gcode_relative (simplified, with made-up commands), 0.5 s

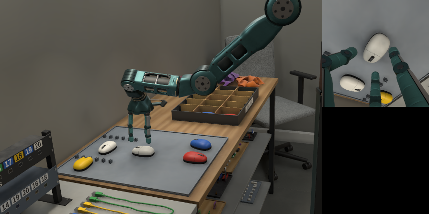R 576 -139 86, 3 7 -100, 27 96 8, 68, tips 0 -47 153, 34 20 164, -35 20 164. Base. Camera 346 1328 701, 9 -94 -32, -99 -8 -7

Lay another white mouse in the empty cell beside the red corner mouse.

G91 G1 X0.7 Y10.7 Z-19.9 A0.6 B0.2 C-3.3 S68.0
